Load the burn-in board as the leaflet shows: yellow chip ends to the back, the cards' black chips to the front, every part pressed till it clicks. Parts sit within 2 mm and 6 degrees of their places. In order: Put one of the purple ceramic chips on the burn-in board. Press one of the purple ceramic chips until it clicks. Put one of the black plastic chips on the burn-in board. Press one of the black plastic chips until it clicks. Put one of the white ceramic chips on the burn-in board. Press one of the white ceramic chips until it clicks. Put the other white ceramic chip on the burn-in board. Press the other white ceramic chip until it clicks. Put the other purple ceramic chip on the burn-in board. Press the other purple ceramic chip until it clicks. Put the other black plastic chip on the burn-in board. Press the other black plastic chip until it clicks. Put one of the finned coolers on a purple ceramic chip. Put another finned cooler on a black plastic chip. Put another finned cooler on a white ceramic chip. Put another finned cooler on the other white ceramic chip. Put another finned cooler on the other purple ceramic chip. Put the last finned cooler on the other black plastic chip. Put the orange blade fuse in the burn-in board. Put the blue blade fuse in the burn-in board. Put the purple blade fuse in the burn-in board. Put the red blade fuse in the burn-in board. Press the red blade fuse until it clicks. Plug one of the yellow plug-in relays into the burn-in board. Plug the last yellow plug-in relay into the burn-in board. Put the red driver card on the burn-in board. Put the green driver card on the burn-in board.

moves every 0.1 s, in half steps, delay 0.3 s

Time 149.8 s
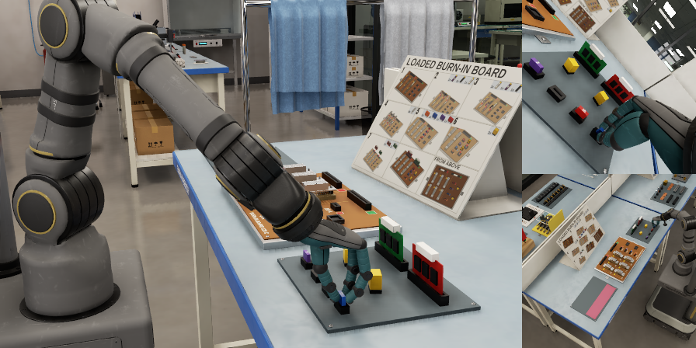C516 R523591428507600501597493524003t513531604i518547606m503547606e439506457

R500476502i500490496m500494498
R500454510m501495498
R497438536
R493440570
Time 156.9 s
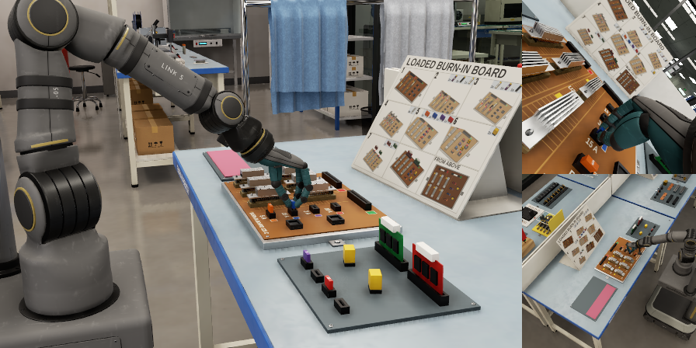C516 R511588516511599501596489525000t513532604i518545605m504545604e420505480

hold
hold
R500508498
R500500498t501511496i499493497m500497499
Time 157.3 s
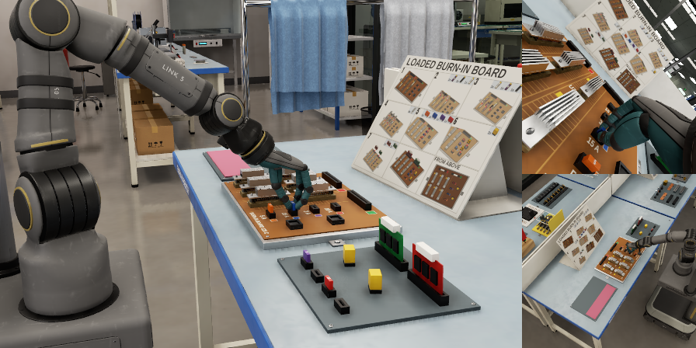C516 R511589516511599501596489525000t513533604i518545605m503546604e420505480

Rt500504499i500498499m500499500
Rt500499500i500501500m500501500
Rt500499500
Rt500498500i500502500m500502500
R502500498t500498500i500502500m500502500
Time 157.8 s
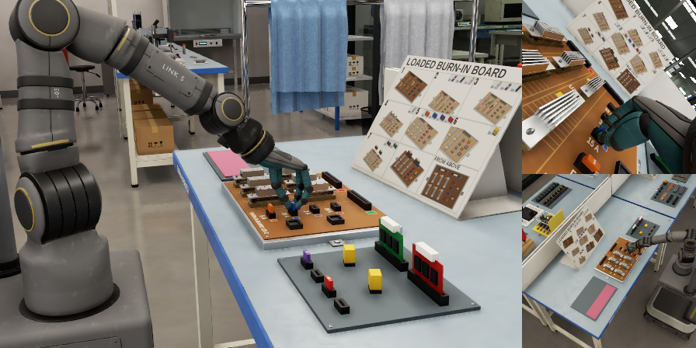C516 R511589516511599501596489525001t512532604i517546605m503546605e420505480

Rt500497500i500503500m500503500
Rt500497500
Ri500502500m500502500
Ri500502500m500502500
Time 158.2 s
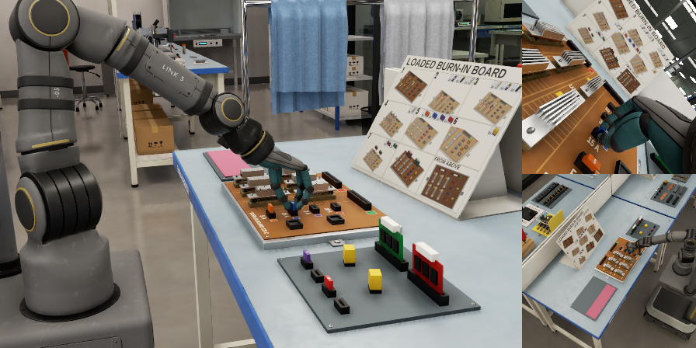C516 R511589516511599501596489525005t512530604i517548605m503548605e420505480

R500496498i500502500
R502478496
R502458488
R503446460
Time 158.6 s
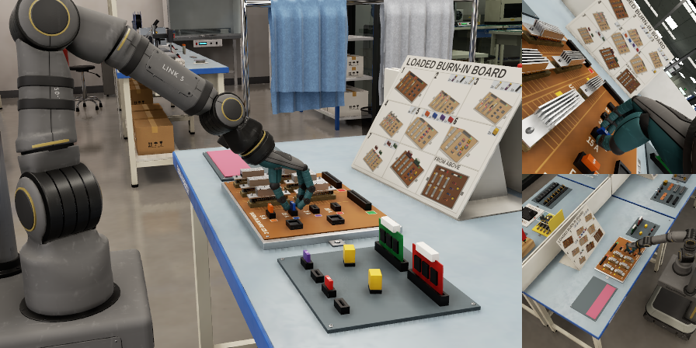C516 R511589516511599501596489525011t512527604i518551605m503551605e420505480

R504448426500500502500
R506464394
R507480374500502504500
R509492366502502504500
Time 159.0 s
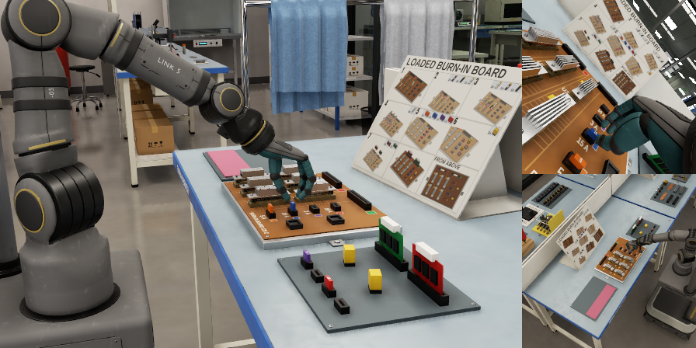C516 R511583513511599501596489525012t512527604i518552605m503552605e417505477

R509498364
R507502364500502504500
R507502364500502504500
R507512368
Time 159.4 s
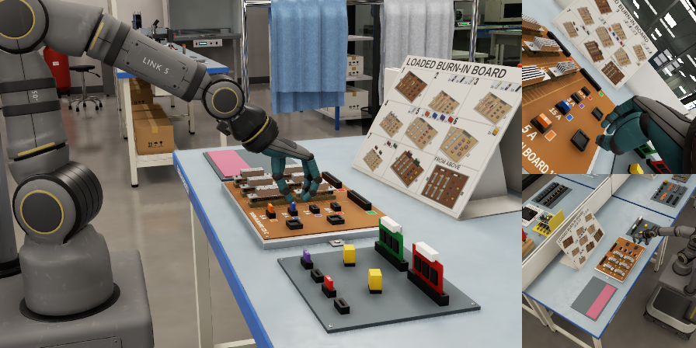C516 R512579495509600501596491525012t512527604i518552605m503552605e413504470

R507522380
R506534408
R505538438498500502500
R503528466
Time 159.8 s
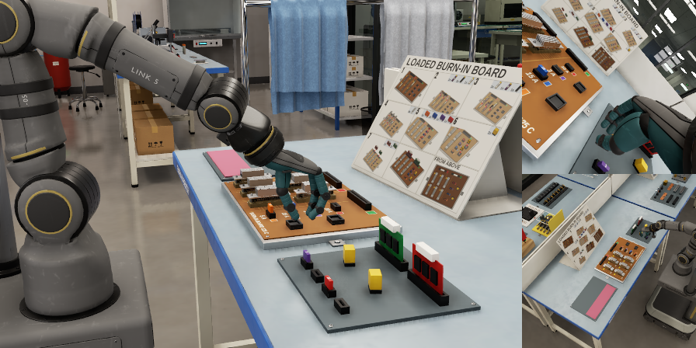C516 R513580474508600502597492524012t512527604i518552605m503552605e413504464

R502518484
hold
hold
hold
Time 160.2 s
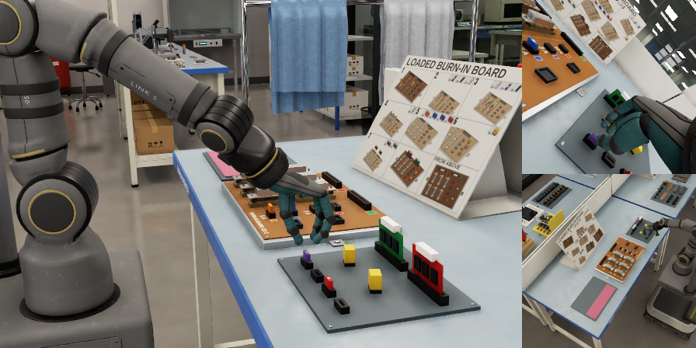C516 R514585464507600502597493524012t512527604i518552605m503552605e417504462

hold
hold
hold
R502498502
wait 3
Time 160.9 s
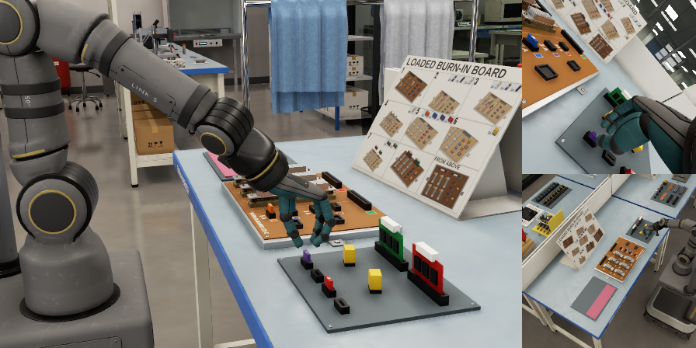C516 R514586463507600502597493524012t512527604i518552605m503552605e418504462

R500508498
R500518498
R500528498
R500532498
R500524498
